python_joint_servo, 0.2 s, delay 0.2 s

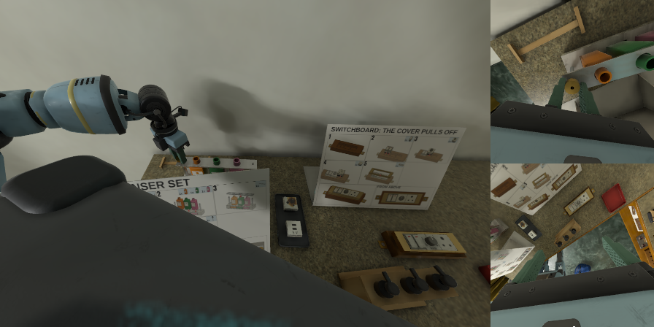R joints -2 139 35 86 135 -97 23, 438 -358 499, 0 0 -100, 0 -100 0, 110. L joints 118 77 -110 116 -93 79 -152, 396 406 151, 1 0 -100, -18 -98 0, 27. Torso joints 469. Base. Head 25 50. Camera 141 33 584, 58 27 -77, 42 -91 0
right.servo_j([-0.028, 2.422, 0.619, 1.507, 2.355, -1.697, 0.410])
right.gripper.move(0.110)
left.servo_j([2.063, 1.351, -1.923, 2.027, -1.621, 1.386, -2.648])
left.gripper.move(0.027)
torso.move(0.469)
base.move(0.000, 0.000, 0.000)
head.move(0.437, 0.874)

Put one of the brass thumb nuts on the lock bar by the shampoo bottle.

left.servo_j([2.050, 1.351, -1.911, 2.028, -1.622, 1.390, -2.837])
left.gripper.move(0.042)
